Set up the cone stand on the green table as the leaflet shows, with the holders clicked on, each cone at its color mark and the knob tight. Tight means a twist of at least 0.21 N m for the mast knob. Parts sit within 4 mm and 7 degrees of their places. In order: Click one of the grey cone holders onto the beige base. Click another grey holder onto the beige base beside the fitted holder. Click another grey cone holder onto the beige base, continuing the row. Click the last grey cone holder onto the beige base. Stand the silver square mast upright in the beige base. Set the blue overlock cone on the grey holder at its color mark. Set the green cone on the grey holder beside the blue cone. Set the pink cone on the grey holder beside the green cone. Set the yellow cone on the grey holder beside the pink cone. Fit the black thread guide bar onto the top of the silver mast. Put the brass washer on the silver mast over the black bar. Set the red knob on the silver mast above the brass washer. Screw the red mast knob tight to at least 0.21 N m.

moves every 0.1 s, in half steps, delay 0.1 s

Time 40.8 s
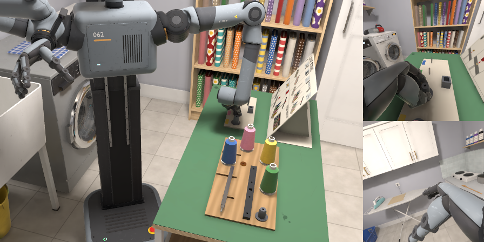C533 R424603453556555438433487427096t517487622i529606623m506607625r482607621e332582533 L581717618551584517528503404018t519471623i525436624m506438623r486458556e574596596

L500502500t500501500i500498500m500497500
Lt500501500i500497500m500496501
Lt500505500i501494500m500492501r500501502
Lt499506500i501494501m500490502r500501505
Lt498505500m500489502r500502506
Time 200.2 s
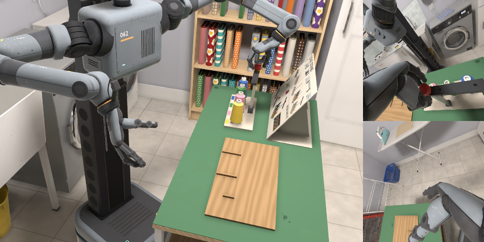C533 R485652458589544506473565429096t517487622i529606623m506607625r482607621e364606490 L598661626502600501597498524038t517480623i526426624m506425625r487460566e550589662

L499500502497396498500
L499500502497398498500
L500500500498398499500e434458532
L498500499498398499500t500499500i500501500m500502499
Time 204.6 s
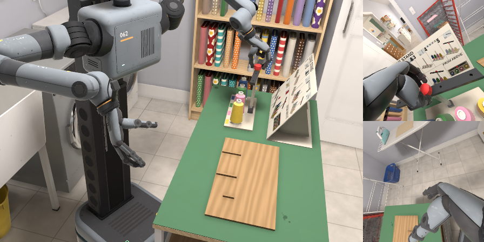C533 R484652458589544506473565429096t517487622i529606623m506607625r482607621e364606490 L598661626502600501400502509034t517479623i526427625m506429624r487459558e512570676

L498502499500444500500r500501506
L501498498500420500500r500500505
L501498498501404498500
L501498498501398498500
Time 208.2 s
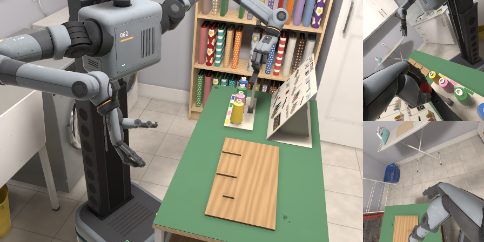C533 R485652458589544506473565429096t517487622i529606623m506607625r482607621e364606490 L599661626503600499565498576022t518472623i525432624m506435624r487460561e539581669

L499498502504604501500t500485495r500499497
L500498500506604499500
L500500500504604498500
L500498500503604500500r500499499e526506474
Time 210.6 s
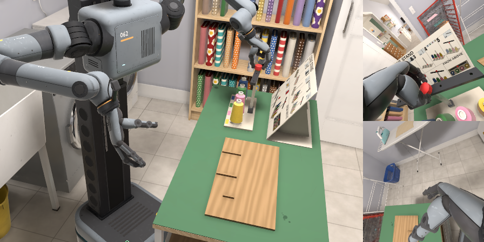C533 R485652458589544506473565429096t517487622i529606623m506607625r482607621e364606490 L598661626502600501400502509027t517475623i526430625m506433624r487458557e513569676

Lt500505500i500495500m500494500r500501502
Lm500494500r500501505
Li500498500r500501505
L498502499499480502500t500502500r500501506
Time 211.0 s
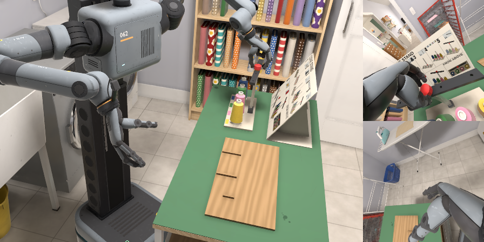C533 R485652458589544506473565429096t517487622i529606623m506607625r482607621e364606490 L598661626503600501400502509036t517479623i526425625m506427624r487459560e513569676

L498502499499446502500r500501505e526512500
L500500500501422498500
L503498500501406498500
L501500498501398498500
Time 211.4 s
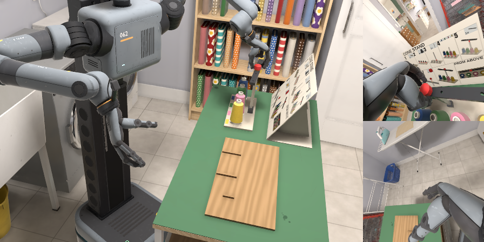C533 R484652458589544506473565429096t517487622i529606623m506607625r482607621e364606490 L598661626502600500406502467038t517480623i526426625m506426624r487460566e518571676

L501500498501396498500
L498500499501396498500
L497502500500396500500
L497502500500396500500
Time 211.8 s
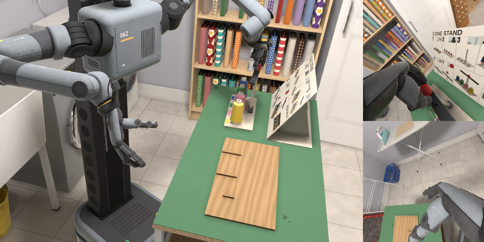C533 R485652458589544506473565429096t517487622i529606623m506607625r482607621e364606490 L598661625502600500456501410038t517480623i526426625m506426624r487460566e536578670

L500500500500398500500
L502500501500398500500
L502500501500396500500e539526470
L502502501500398500500
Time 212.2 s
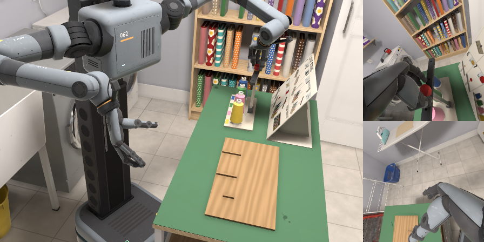C533 R485652458589544506473565429096t517487622i529606623m506607625r482607621e364606490 L598661626502600501531500405038t517480623i526426625m506426624r487460566e548586663

L502500501498398499500
L500500503498398499500
L500500503498398499500
L500500500497398500500
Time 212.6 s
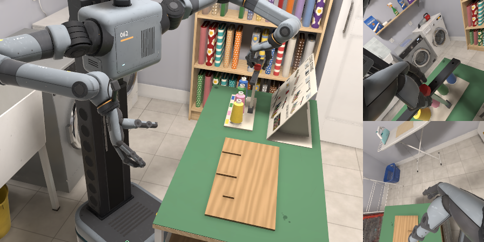C533 R485652458589544506473565429096t517487622i529606623m506607625r482607621e364606490 L598661626502600501589499454038t517480623i526426625m506426624r487460566e553590659

L500500500497398500500
L500500503498398499500
L500500503497398498500
L499500502497398498500
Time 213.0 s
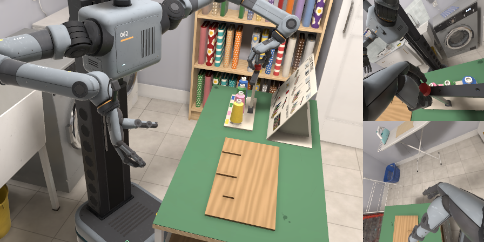C533 R485652458589544506473565429096t517487622i529606623m506607625r482607621e364606490 L598661626501600502596498529038t517480623i526426625m506426624r487460566e550590663

L497500500498398499500
L498500499498396499500
L501498498497396498500e432454531
L500500500497406498500t499497500i500503500m500503500
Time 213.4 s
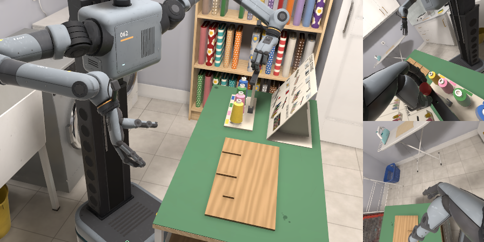C533 R485652458589544506473565429096t517487622i529606623m506607625r482607621e364606490 L599661626501600502548498588038t517480623i526426625m506426624r487460566e540582669

L497500500497436498500t499492500i499509500m500505500
L497500500497468498500t500494500i500505500
L500500500497488498500i499505500m500505500
Lt500502500i500501500m500505500
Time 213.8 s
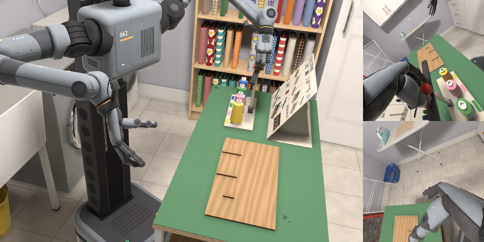C533 R484652458589544506473565429096t517487622i529606623m506607625r482607621e364606490 L598661626502600500508500600028t516475623i525431625m506431624r487460566e530575673

Lt501500500m500500499
L498500499t501492499i500504499m500501499r500500499
L498500499501506498500t501485497i499508498m500504498r500500497
L498500499501540498500t501482495i499510497m500507498
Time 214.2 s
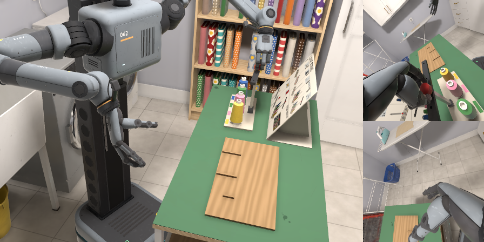C533 R485652458589544506473565429096t517487622i529606623m506607625r482607621e364606490 L598661626502600499508500600025t517474623i525432625m506433624r487460566e529575673

L499500502501580498500r500500497
L502500501501602498500t502483495i499512497m500507498r500500497
L502500501503606500500
L499498502503606500500r500500497
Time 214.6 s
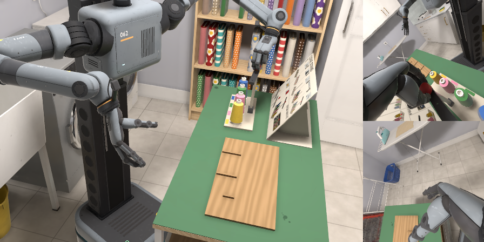C533 R485652458589544506473565429096t517487622i529606623m506607625r482607621e364606490 L598661626503600499563499578022t517472623i525433625m506435623r487460561e538581670

L499498502504606498500
L500498500504608498500r500499497
L500500500506608499500
L501500498506606499500
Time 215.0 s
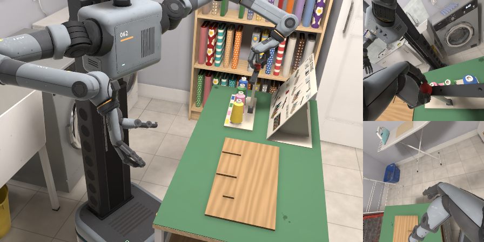C533 R485652458589544506473565429096t517487622i529606623m506607625r482607621e364606490 L598662626503600498599497510022t517473623i525433625m506436623r487459558e549589663

L501498498504606498500r500499499
L500498500504606498500
L498498499504606498500
L498498499503606500500
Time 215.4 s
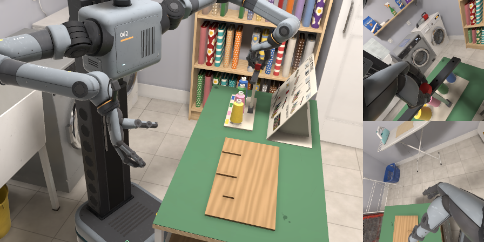C533 R485652458589544506473565429096t517487622i529606623m506607625r482607621e364606490 L598662626503600499577498436022t517473623i525433625m506436623r487458557e552590660

L498500499503606500500
L498500499501606498500
L498500499501606498500
L497500500503606500500
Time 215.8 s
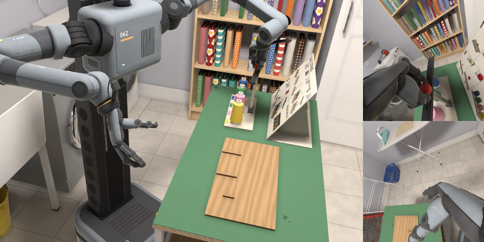C533 R485652458589544506473565429096t517487622i529606623m506607625r482607621e364606490 L598662625503600499508499400022t517473623i525433625m506436623r487458557e548586663

L498498499503600500500t501487497i499509498m500504499r500499499e439466536
L500498500502572501500t500495499i500504499m500502499r500499500
L500498500502538501500t500501500i500499500m500500499r500501500
L502500501502514501500t500501500i500499500m500499500r500501501
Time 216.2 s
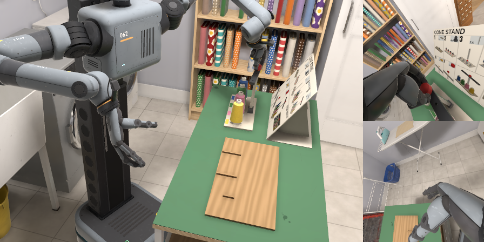C533 R484652458589544506473565429096t517487622i529606623m506607625r482607621e364606490 L597661626502600500448501415023t517473623i525432625m506435624r486457557e537579670

L501500498t500501500i500498500m500498500
Lt500502500i500498500m500498500
Lt500505500i500495500m500494500r500500501
Lt500505500m500494501r500501505
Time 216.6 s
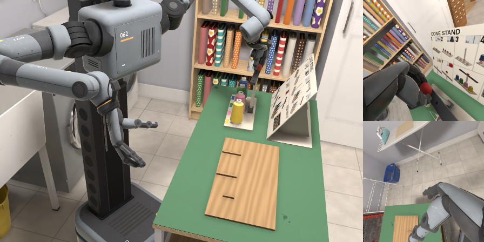C533 R485652458589544506473565429096t517487622i529606623m506607625r482607621e364606490 L598661625502600501445501416028t517476623i526430625m506433624r487458557e536578670

L500500500500484500500m500495501r500501505
L500500500500444500500r500501506
L500500500500410500500m500498500r500500505
L503500500500396500500m500499500
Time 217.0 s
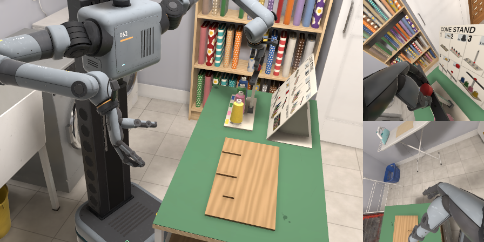C533 R484652458589544506473565429096t517487622i529606623m506607625r482607621e364606490 L597661625502600500470501405037t517480623i526426625m506427624r487460564e539580668

L504502501500394500500r500500502
L502500501500394500500
L500500503500396500500
L500500503500396500500
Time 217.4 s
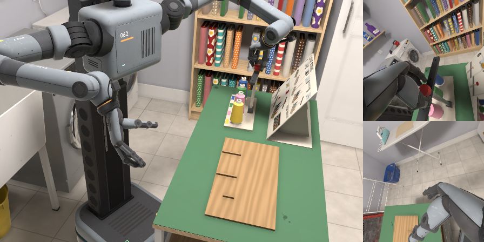C533 R485652458589544506473565429096t517487622i529606623m506607625r482607621e364606490 L598661625501600501547500412038t517480623i526426625m506426624r487460566e550588661

L500500503500396500500
L502500501498396499500
L500500503498396499500
L500500503498396499500
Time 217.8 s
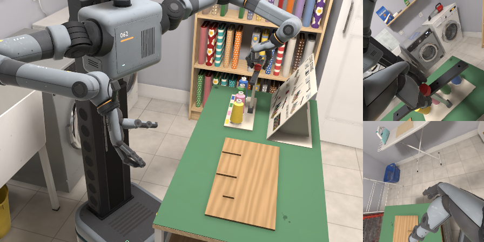C533 R485652458589544506473565429096t517487622i529606623m506607625r482607621e364606490 L598661626501600501596499471038t517480623i526426625m506426624r487460566e553592660

L499500502498396499500
L499500502498394499500
L499500502498394499500
L500500500498396499500
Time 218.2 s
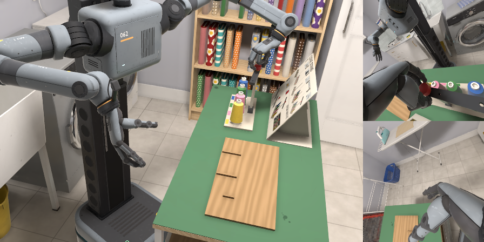C533 R485652458589544506473565429096t517487622i529606623m506607625r482607621e364606490 L598661626501600501588498548038t517480623i526426625m506426624r487460566e548589664

L498500499498396499500e440452531
L498500499498396499500
L498500499497408498500t500496500i499506499m500504500
L498502503498440496500t500495500m500505500
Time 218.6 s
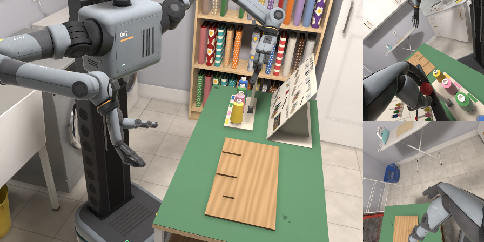C533 R485652458589544506473565429096t517487622i529606623m506607625r482607621e364606490 L599661626501600501529499596038t517480623i526426625m506426624r487460566e536579671

L497500500497472495500i499506500m500505500
Lt500496500i500504500m500505500
Lt500501500i500499500m500505500
Lt501497499i500502499m500501499
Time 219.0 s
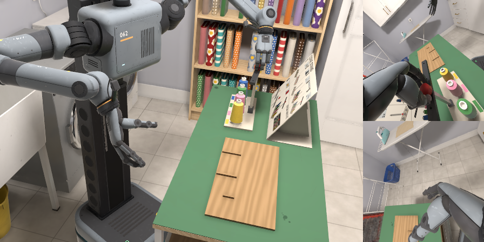C533 R485652458589544506473565429096t517487622i529606623m506607625r482607621e364606490 L599661626503600499509500600027t516476624i525432625m506433625r487460566e529575673

Lt501492498i500504499m500501499r500500497
L499500502500504500500
L499500502501540498500m500502499r500500497
L500500500503582500500t501492499i500505499m500504499r500500497
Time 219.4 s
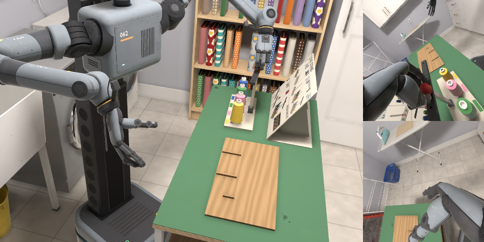C533 R484652458589544506473565429096t517487622i529606623m506607625r482607621e364606490 L598661626503600499514500599026t517474623i525432624m506433624r487460564e529575672

L502500501503604500500t500490498i499507499r500500497
L503500502503608500500t500488497m500505498r500500497
L502500501503608500500t500487497i499508498m500505498r500500497
L500500500504608498500t501485496i499509498m500506498
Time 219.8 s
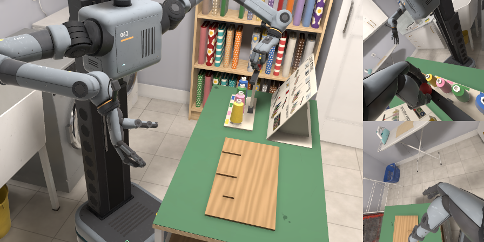C533 R485652458589544506473565429096t517487622i529606623m506607625r482607621e364606490 L598661626503600499578498562024t517474623i525432625m506434624r487460560e542583668

L500500500504608498500t501484496r500499498
L500500500506608499500m500506498r500499498
L500500500506608499500
L500500500504608498500
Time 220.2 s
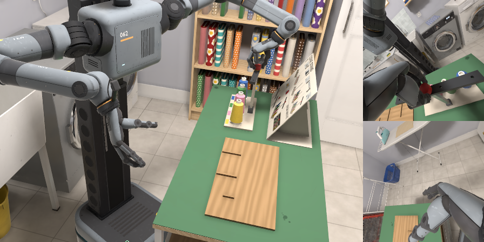C533 R485652458589544506473565429096t517487622i529606623m506607625r482607621e364606490 L598662626503600499599497487024t517473623i525433625m506434624r487459557e550590662

L500500500504608498500i499509497r500499499
L498500499504608498500
L498500499503608500500
L500500497503608500500
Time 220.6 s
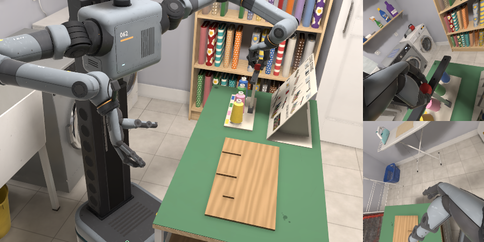C533 R485652458589544506473565429096t517487622i529606623m506607625r482607621e364606490 L598662626503600499559498419024t517473623i525433624m506434624r486458556e551589661

L498500499504608498500
L498500499504606498500
L497498500503606500500
L499498502502606501500e429460538
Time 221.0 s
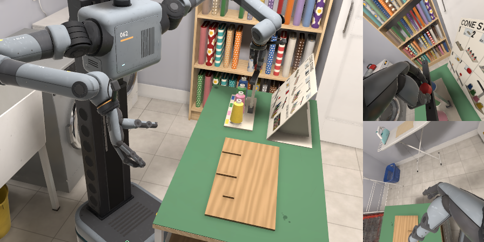C533 R485652458589544506473565429096t517487622i529606623m506607625r482607621e364606490 L598662625503600500482500402023t517473623i525433624m506434624r486458556e544583665

L500498500502606501500
L500498500500602500500t501488497i499507499m500505499
L499498502502574501500t500495499i500503499m500502499
L500498500502538501500t500501500i500499500m500499500
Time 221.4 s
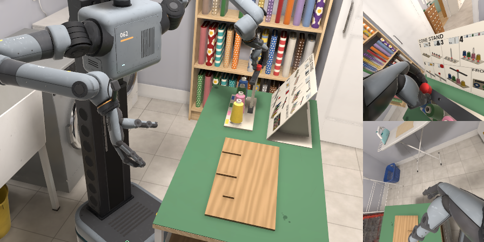C533 R485652458589544506473565429096t517487622i529606623m506607625r482607621e364606490 L597661626502600500419502441024t517473623i525432625m506434624r486458556e528575673

L503498500502514501500t500501500
Lt500502500i500499500m500498500
Lt500502500i500498500m500498500
Lt500505500i500496500m500495500r500500501
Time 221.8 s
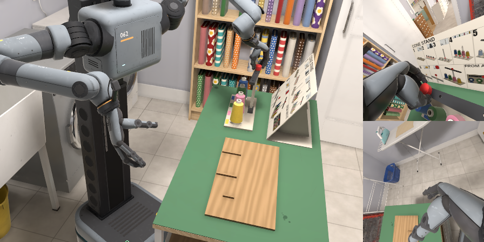C533 R485652458589544506473565429096t517487622i529606623m506607625r482607621e364606490 L598661625501600501413502451028t517476623i526431625m506432624r486458556e524573674

Lr500501505
Li500497500m500496500r500501505
L502500501500492500500r500501505
L502500501500456500500r500501505
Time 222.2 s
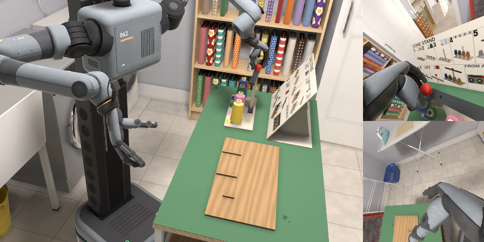C533 R485652458589544506473565429096t517487622i529606623m506607625r482607621e364606490 L598661626502600501414502450037t517480623i526427625m506427624r487459561e524573674

L501502498498416499500r500501505
L501502496498396499500
L501504498500392500500
L500502500502392501500
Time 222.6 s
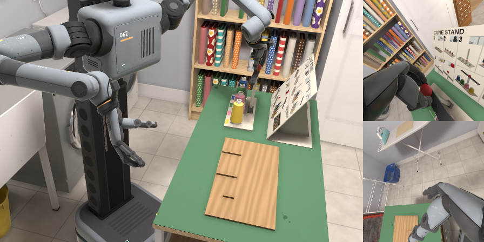C533 R485652458589544506473565429096t517487622i529606623m506607625r482607621e364606490 L598661625502600500459500409038t517480623i526426625m506426624r487460566e536578670

L500500500500392500500
L500500503500392500500
L500502503500394500500
L502502501500394500500e526518477
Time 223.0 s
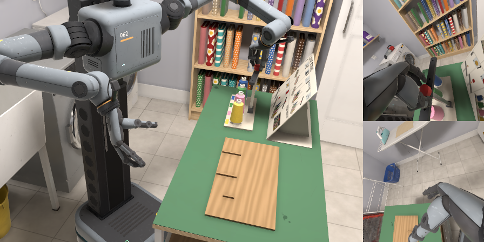C533 R485652458589544506473565429096t517487622i529606623m506607625r482607621e364606490 L598662626502600500538500407038t517481623i526426625m506426624r487460566e549587662

L502500501500394500500
L502498501500396500500
L500500503500394500500
L499500502498394499500
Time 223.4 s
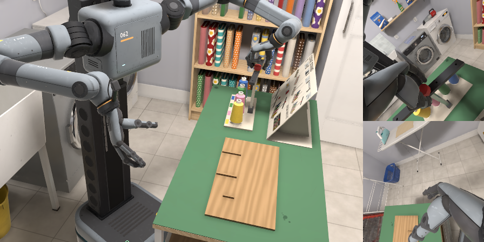C533 R485652458589544506473565429096t517487622i529606623m506607625r482607621e364606490 L598662626501600501593499462038t517481623i526426625m506426624r487460566e553591659

L499502502498394499500
L500500503498394499500
L499500502498394499500
L499500502498394499500
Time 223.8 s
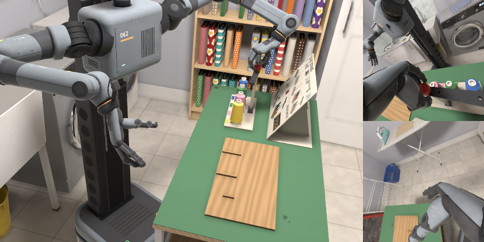C533 R485652458589544506473565429096t517487622i529606623m506607625r482607621e364606490 L599662626501600501591499541038t517481623i526426625m506426624r487460566e549589663

L500500500498394499500
L498500499498394499500
L498500499498398496500t500497500i500503500m500502500
L497500500498428496500t500492500i499508500m500508500e445464518
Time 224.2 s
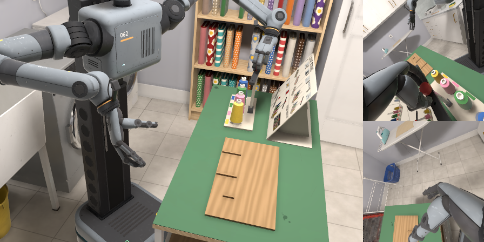C533 R485652458589544506473565429096t517487622i529606623m506607625r482607621e364606490 L599662626500600501535499594038t517480623i526426625m506426624r487460566e538580670

L497500500497464495500t500498500i500501500m500500501
Lt501493499i500503499m500503499r500500499
L502502501498498499500t500501500i500501500m500503500r500500501
Li500499500
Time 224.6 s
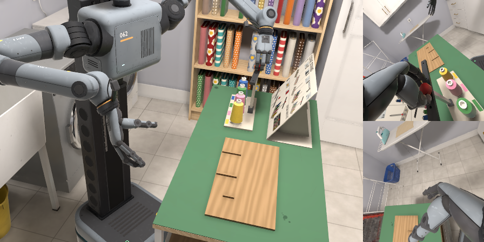C533 R485652458589544506473565429096t517487622i529606623m506607625r482607621e364606490 L599662626503600500510500599028t517475623i526430624m506430624r487460566e530575672

Lm500504500r500500501
Lt500496500i500502500m500501500r500500499
L498500499501520498500t501486497i499507499m500504498r500500497
L499500502501560498500t502475493i499513497m500509496
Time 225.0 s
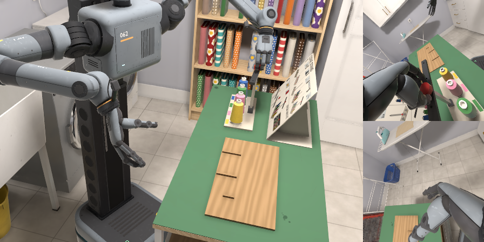C533 R484652458589544506473565429096t517487622i529606623m506607625r482607621e364606490 L599662626503600500512500599026t517475623i526430625m506434624r487460567e530575672

L499500502503592500500t503469488i499518495m500513494r500500497
L502498501503604500500r500500497
L502498501503606500500t504470488i498520494m500514495r500500497
L500498500503604500500r500500497
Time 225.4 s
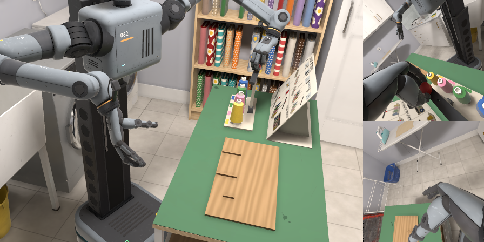C533 R485652458589544506473565429096t517487622i529606623m506607625r482607621e364606490 L598662626503600499571498570021t516471623i526431625m506436623r487460562e540582669

L500498500504604498500t505471489m500513495r500500497
L500498500504606498500t505473490i499518495m500512495
L500498500504606498500t504475491i499516496m500510496r500499497
L500498500504606498500t504477492i499515496m500509496
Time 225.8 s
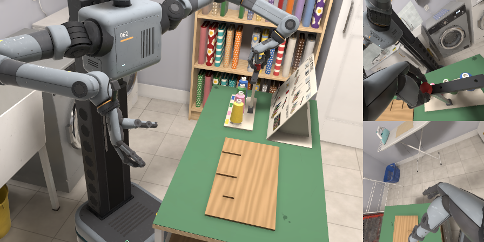C533 R485652458589544506473565429096t517487622i529606623m506607625r482607621e364606490 L598662626503600499600497499021t516472623i525431625m506437624r487460559e550590663

L500498500504604498500t503479493i499514496m500508497
L500498497504604498500t503481494i499513496m500507497r500499499
L498498499504606498500
L498498499504606498500t503482495m500506498r500498499
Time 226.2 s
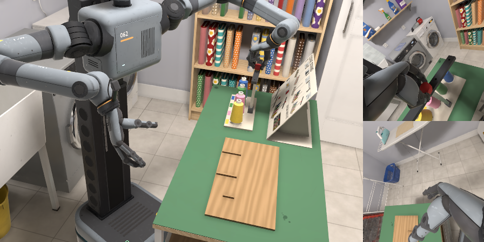C533 R485652458589544506473565429096t517487622i529606623m506607625r482607621e364606490 L598662626503600499571497429022t517472623i526431625m506437623r487458557e552591660

L498498499504604498500t503480494m500507498
L498498499503604500500t503478493i499514496m500508497
L496498499503594500500t503471489i499518495m500511496
L497498498503574500500t503469488i498519494m500511495
